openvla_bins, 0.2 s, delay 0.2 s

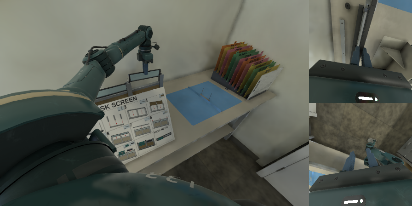R 442 302 83, 0 75 67, -42 61 -68, 34. L -56 -191 690, -4 76 65, 46 59 -66, 8. Base. Head 41 42. Camera 570, 0 -74 -67

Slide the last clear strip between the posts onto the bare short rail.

128 128 128 128 128 128 79 128 129 128 128 128 128 12 128 128 128 128 128
